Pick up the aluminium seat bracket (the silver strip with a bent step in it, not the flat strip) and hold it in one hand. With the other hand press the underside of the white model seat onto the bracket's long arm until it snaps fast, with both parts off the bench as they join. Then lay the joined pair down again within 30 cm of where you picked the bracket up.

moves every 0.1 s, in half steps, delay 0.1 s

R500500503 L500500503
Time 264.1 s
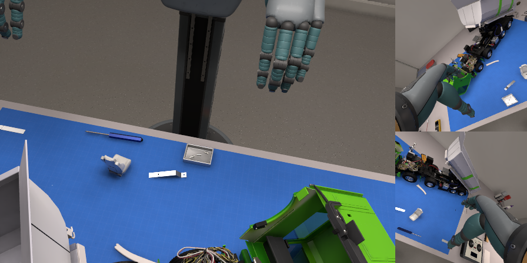C549 R449599393500600500483500402096t515488623i521606624m504606625r487607622l472604602e426590465 L540601377500600500517500599096t515512623i521394624m504394625r487393622l472396602e591590433

Rm500498500
Ri498500500m500481499r500489501l500498501
Ri496500500m500456485r500458494l502476507
Ri495500500m502444462r502436467l506446496
Rm502458456r503448447l507438468
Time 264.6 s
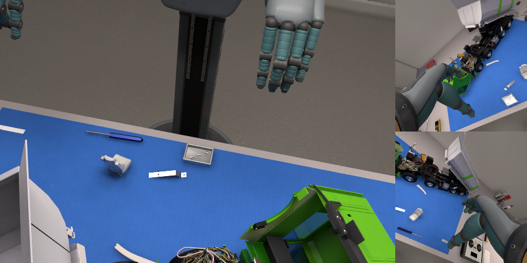C549 R449599393500600500482500402081t515488623i517606624m504562610r488564614l474578609e426590465 L540601377500600500517500599096t515512623i521394624m504394625r487393622l472396602e591590433

Ri498500500m502482468r502476456l504462454
Rm501496486l502488462
R503498503m500499494l500500484
Ri500499500m500500496r500501495l501500494
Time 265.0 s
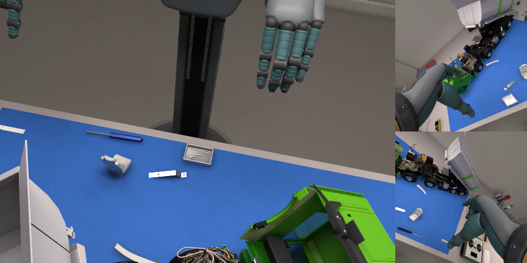C549 R449599393500600500482500402072t515488623i516605624m506544578r490540571l478539563e426590465 L540601377500600500517500599096t515512623i521394624m504394625r487393622l472396602e591590433

R506504503t500506501i499494501m500500497
R513514501500498500500t500511501i499489501
R525528497500496497500t500512501i500485498r500500499
R540544491499496496500t500511499i500486493
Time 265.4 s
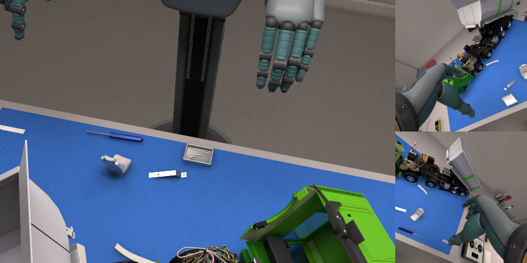C549 R452603393501600500484500401056t515498624i515593625m506544575r490540566l479539559e426591465 L540601377500600500517500598096t515512623i521394624m504394625r487393622l472396602e591590432

R554558489499494496500t500511494i500487486
R562570489500492494500t500513486i501489485
R566574487500492494500t500511484i501490490
R568574486500492494500t501509488i502490496
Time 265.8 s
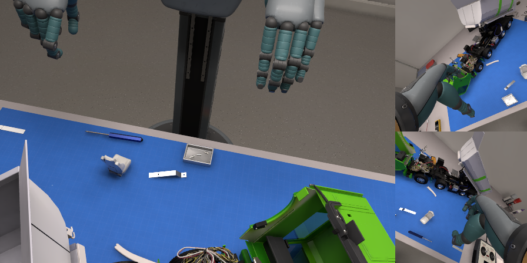C549 R465617389504600500489500401032t516514612i516576609m506544575r490540566l479539559e426597461 L540601377500600500517500598096t515512623i521394624m504394625r487393622l472396602e591590432

R569574487500492494500t501510494i501490499
R569576487500492494500t501510498i501495500
R566574487499492496500t501511499i500495500
R566574487497492494500t500500499i501497499m500500499r500500499
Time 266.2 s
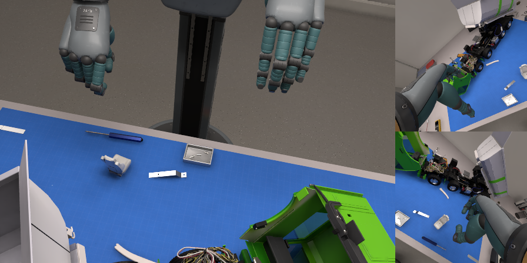C549 R480634386508600500495501400016t517525607i517568608m506544575r490540566l479539559e429604455 L540601377500600500517500598096t515512623i521394624m504394625r487393622l472396602e591590433

R566574487499492493500t500507496i502488494m500500497r500500497l500501498
R565574486500492494500t500497500i500498500m500499500r500500499l500500501
R565574486500492494500t501501501m500500501r500500501l500500501
R566576487499494493500t501501502
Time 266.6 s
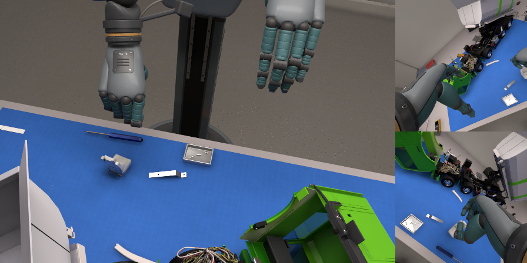C549 R495650382512599501501501400012t517526606i518563607m506543574r490540565l479539559e435612448 L540601377500600500517500598096t515512623i521394624m504394625r487393622l472396602e591590433

R562574489497494494500t500508498i501493497m500500499r500500499l500500499
R557572489499494496500t500502500i500501500m500501500r501500500l501500500
R548568491499494496500m500500501r500500501
R535564496m500500501r500500501l500500501 L500498503
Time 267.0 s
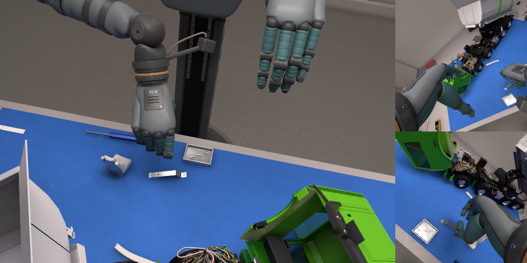C549 R508667379516599501506500400008t517530606i518563607m506544574r491540566l479539559e443620443 L540601377500600500517500599096t515512623i521394624m504394625r487393622l472396602e591590433

R521556499499498499500
R511550503
R506536503
R503522503
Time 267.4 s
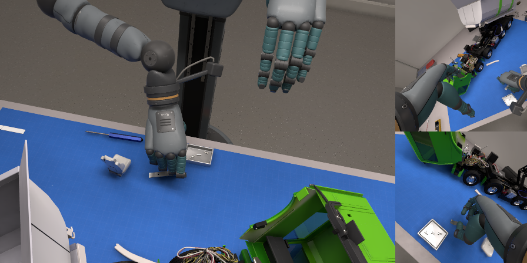C549 R511677379516599501507500400010t517529606i518565608m506543574r490540566l478539560e446626442 L541601377500600500517500598096t515512623i521394624m504394625r487393622l472396602e591590433

R500512503 L499500504
hold
hold
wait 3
R497496506
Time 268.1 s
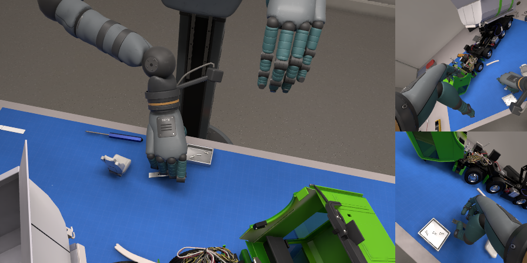C549 R511679379516599501507500400010t517529606i518565608m506543574r490540566l478539560e446627442 L541601377500600500517500598096t515512623i521394624m504394625r487393622l472396602e591590433

hold
hold
R499500501
R500506503500494500500
R501514504500488500500
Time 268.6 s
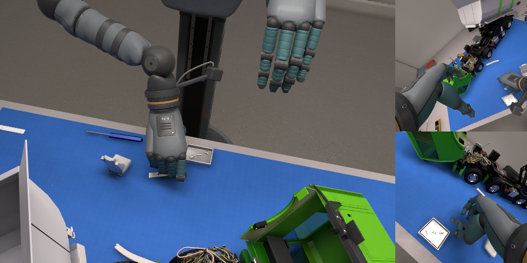C549 R511679379516599501507500400010t517529606i518565608m506543574r490540566l478539560e445627442 L541601377500600500517500598096t515512623i521394624m504394625r487393622l472396602e591590433

R500520503500484500500
R501524501500482500500
R503524503500486500500
R501518504
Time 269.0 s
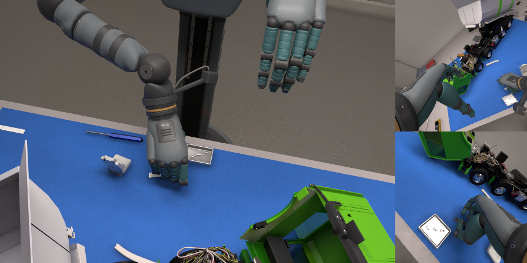C549 R512684379516599503519500402010t517529606i518565608m506543574r490540566l478539560e445629443 L541601377500600500517500598096t515512623i521394624m504394625r487393622l472396602e591590433

R501512504
R501508504
hold
hold
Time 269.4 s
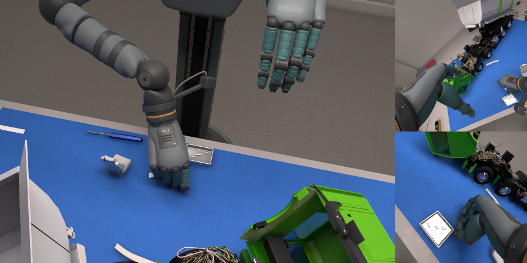C549 R512686380516599503521500402010t517529606i518565608m506543574r490540566l478539560e446630443 L541601377500600500517500598096t515512623i521394624m504394625r487393622l472396602e591590433

hold
Rt500505500i500495500
hold
hold
Ri501495500
